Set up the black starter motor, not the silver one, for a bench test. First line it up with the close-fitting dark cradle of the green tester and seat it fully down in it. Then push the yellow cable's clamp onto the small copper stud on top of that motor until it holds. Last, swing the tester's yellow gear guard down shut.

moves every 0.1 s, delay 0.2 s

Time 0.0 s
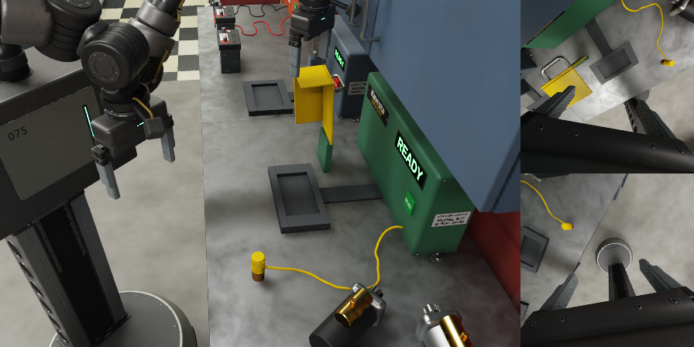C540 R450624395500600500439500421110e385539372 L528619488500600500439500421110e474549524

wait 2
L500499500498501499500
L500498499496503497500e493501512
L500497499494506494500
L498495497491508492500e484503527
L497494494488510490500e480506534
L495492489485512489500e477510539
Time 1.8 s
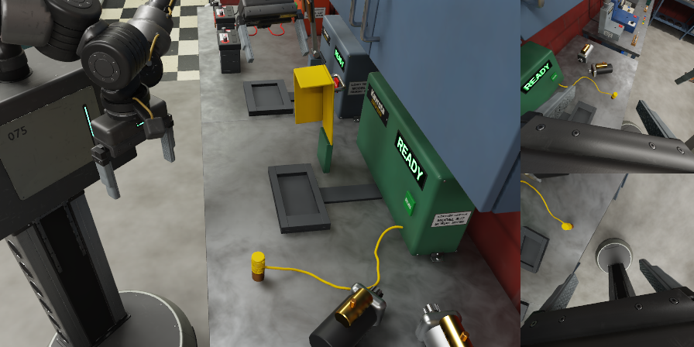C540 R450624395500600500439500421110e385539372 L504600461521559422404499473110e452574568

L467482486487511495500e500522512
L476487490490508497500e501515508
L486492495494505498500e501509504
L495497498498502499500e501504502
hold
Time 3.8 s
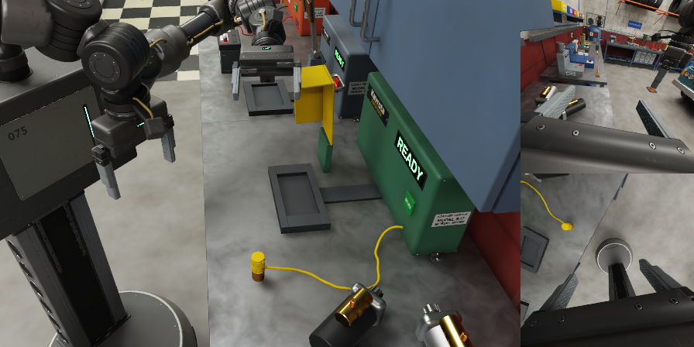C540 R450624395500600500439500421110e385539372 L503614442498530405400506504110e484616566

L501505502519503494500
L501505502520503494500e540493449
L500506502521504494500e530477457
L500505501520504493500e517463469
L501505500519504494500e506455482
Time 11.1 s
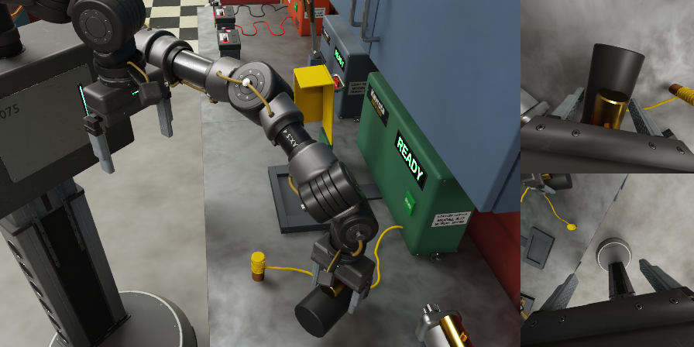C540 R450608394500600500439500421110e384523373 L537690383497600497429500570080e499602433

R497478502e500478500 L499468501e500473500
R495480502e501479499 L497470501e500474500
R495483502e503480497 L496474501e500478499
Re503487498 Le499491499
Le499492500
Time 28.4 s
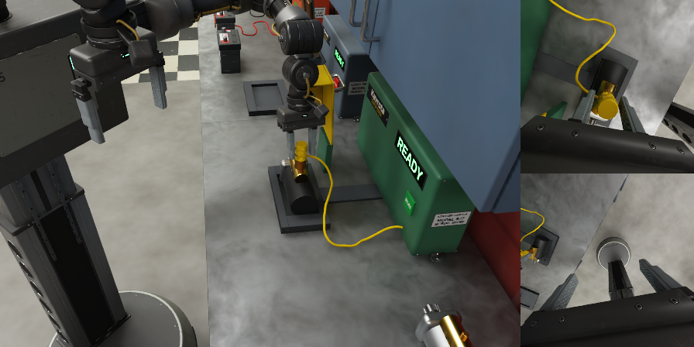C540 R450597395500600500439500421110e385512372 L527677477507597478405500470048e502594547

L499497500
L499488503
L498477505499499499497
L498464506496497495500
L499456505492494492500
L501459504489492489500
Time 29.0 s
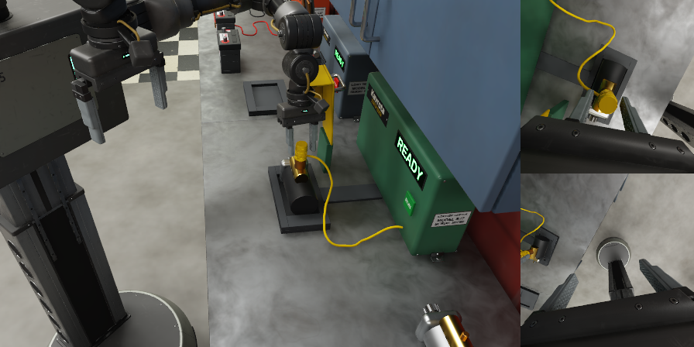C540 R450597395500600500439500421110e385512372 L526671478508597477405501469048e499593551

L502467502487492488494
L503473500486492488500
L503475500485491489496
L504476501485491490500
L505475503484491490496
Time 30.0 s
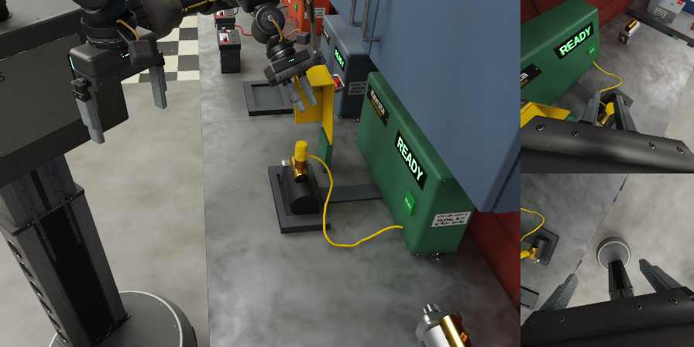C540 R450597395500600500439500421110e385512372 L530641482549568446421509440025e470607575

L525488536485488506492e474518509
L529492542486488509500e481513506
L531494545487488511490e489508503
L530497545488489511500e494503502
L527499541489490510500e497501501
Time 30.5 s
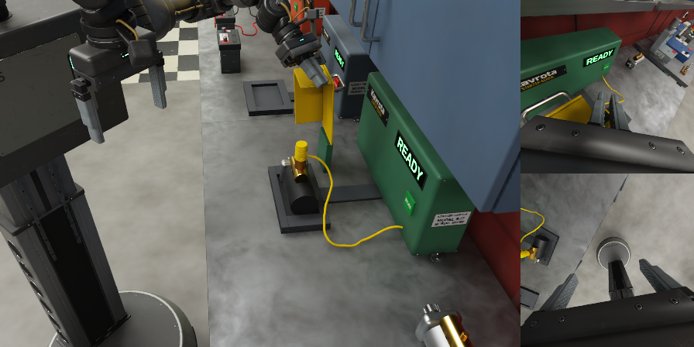C540 R450597395500600500439500421110e385512372 L541634499557557441435486425003e458614579

L520508530492492508500e499502500
L513515518495494505500
L505520507
L501518502
hold
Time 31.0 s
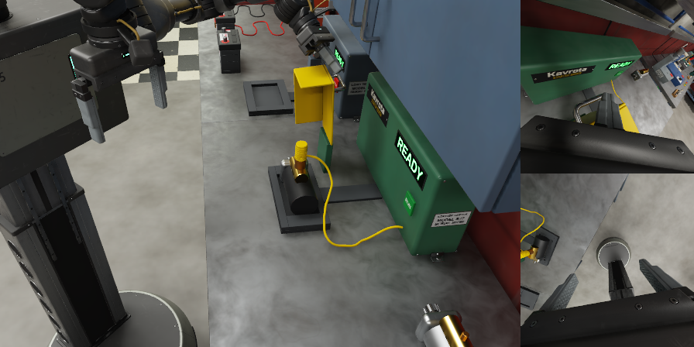C540 R450597395500600500439500421110e385512372 L552638514557556440449467421000e457615579

L500504500
hold
hold
L498502500
L488503498501502501500
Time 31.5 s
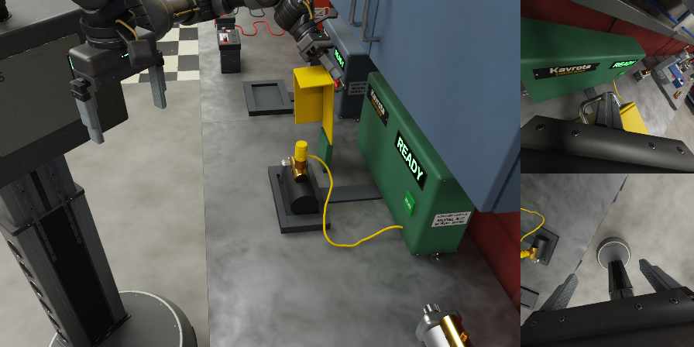C540 R450597395500600500439500421110e385512372 L552641514558555440449467420000e456616580

L475504496503503502500
L461507495504505503500
L452510493504506503500e474508506
L449516493504506503500e471511505
L450521493505507503500
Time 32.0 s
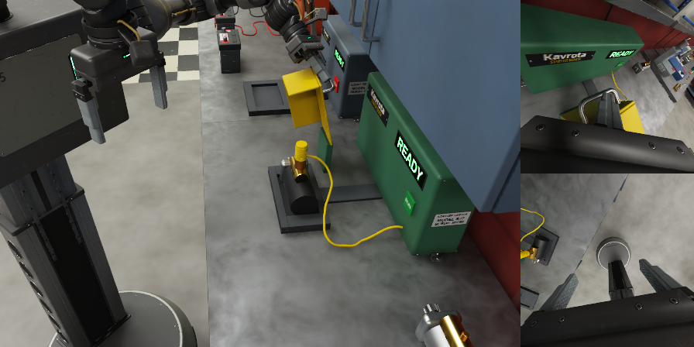C540 R450597395500600500439500421110e385512372 L539643513553560439446469422000e449617581

L453528494505507503500
L456532494504508503500
L459537495504507503500e473512500
L462539495504508503500e477513499
L467543496504508503500e481513498
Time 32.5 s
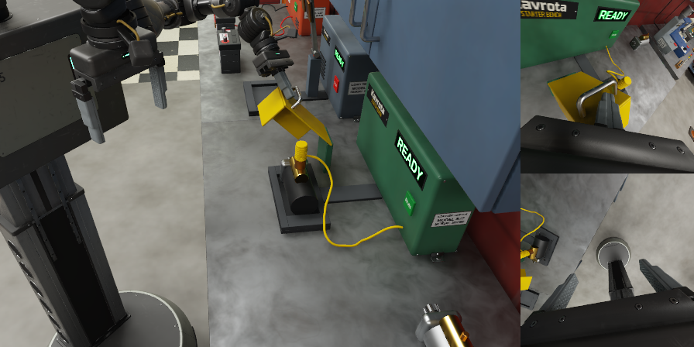C540 R450597395500600500439500421110e385512372 L516657509543566439439472426000e435622583

L472544497503507504500e486512497
L479541497503506503500e490511497
L484536498502506503500e495510497
L490527499502505502500e499509497
L494520500e501506497
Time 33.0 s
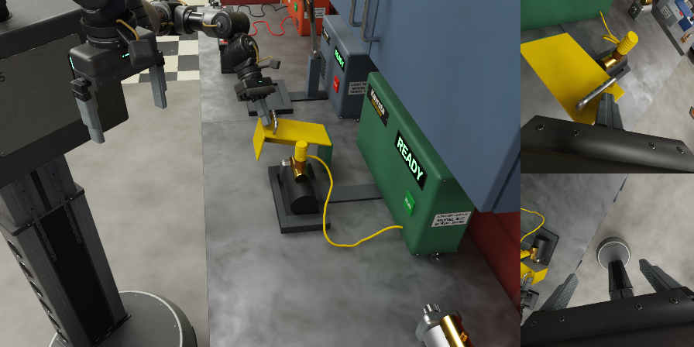C540 R450597395500600500439500421110e385512372 L504677508532571438432472432000e428628581

L497514499501502501500e502503499
L498509500e502502499
L499506500501501500500
L499504500
L499503500
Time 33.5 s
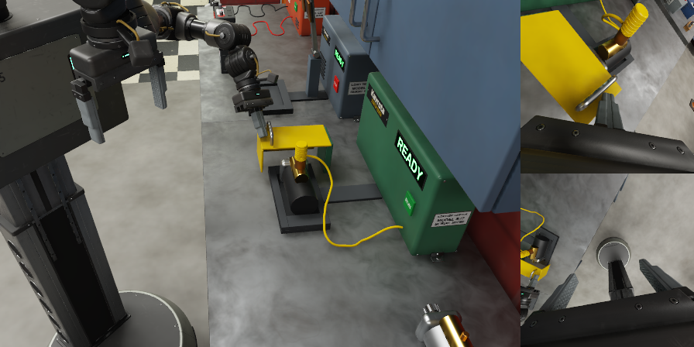C540 R450597395500600500439500421110e385512372 L502684508529573438430472435000e428630581

L499502500500500501500
L499503500
L499504500
hold
L499503500501501501500
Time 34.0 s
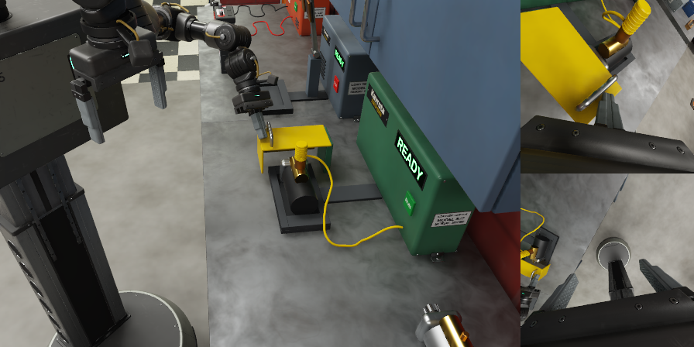C540 R450597395500600500439500421110e385512372 L502685508529573438430472435000e428631580

hold
hold
L496496506
L493487513500500500520
L491476518498500500500
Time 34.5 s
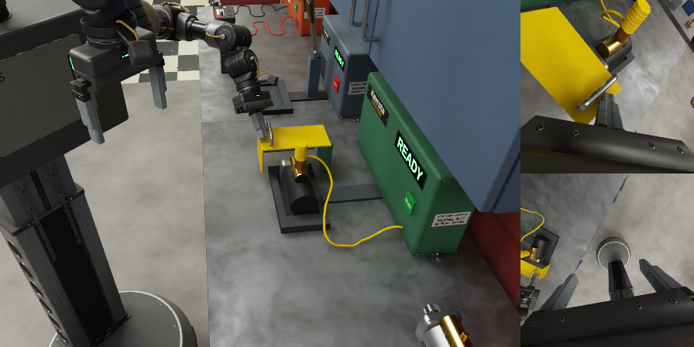C540 R450597395500600500439500421110e385512372 L502685508528573438429472435000e428630581

L492468517497500499540e479486505
L494469513496500498538
L497474507495500498540
L499479504495500498527
L499483503496500498521
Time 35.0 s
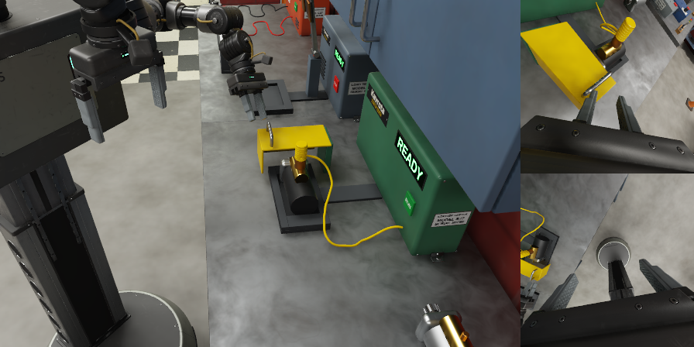C540 R450597395500600500439500421110e385512372 L498672515530569434429471436049e420624583

L499487503497500498500
L499490501497500499500
hold
hold
L500500500
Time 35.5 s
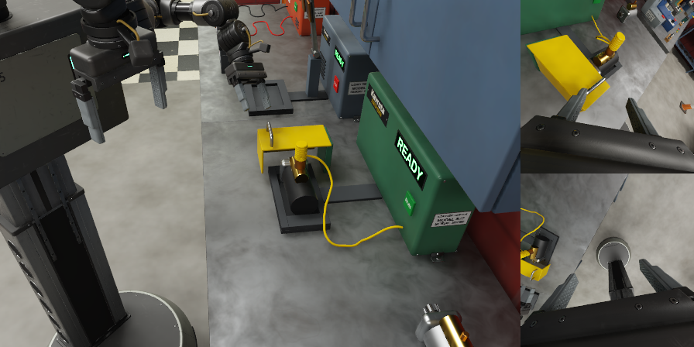C540 R450597395500600500439500421110e385512372 L498666516531565431428469438070e417622583

hold
hold
hold
hold
hold
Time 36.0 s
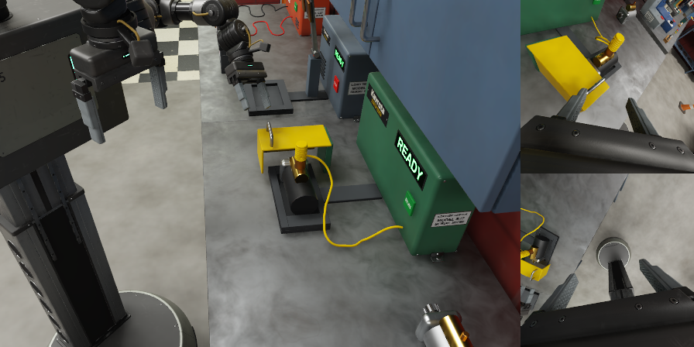C540 R450597395500600500439500421110e385512372 L498666516531565431428469438070e417622583

hold
hold
hold
hold
hold
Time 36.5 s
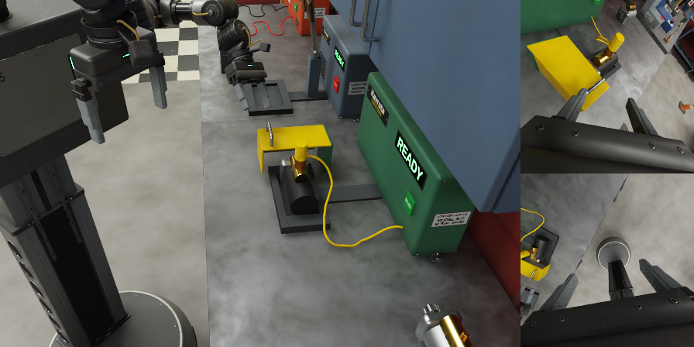C540 R450597395500600500439500421110e385512372 L498666516531565431428469438070e417622583

done
